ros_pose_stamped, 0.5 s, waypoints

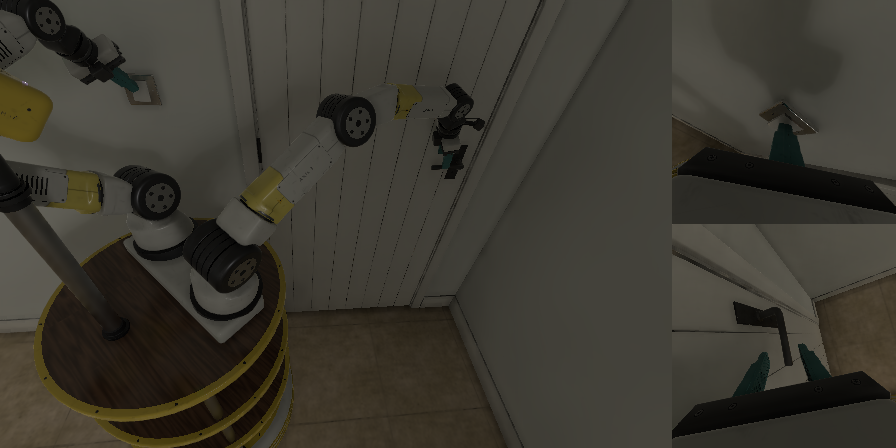R 859 -321 1068, 47 3 -88, -65 -66 -38, 50. L 217 368 1266, 61 33 -72, 77 -45 45, 0. Camera -136 -584 1618, 60 41 -69, 62 -78 8
right_pose: {position: {x: 0.8589, y: -0.3209, z: 1.0680}, orientation: {x: -0.884, y: 0.398, z: -0.215, w: 0.115}}
right_gripper: {position: 0.0500}
left_pose: {position: {x: 0.2165, y: 0.3680, z: 1.2662}, orientation: {x: 0.765, y: 0.524, z: 0.371, w: 0.040}}
left_gripper: {position: 0.0000}

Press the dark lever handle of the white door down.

right_pose: {position: {x: 0.8576, y: -0.3211, z: 1.0692}, orientation: {x: -0.883, y: 0.404, z: -0.213, w: 0.113}}
left_pose: {position: {x: 0.1521, y: 0.3159, z: 1.2874}, orientation: {x: 0.765, y: 0.524, z: 0.372, w: 0.039}}
left_gripper: {position: 0.0478}
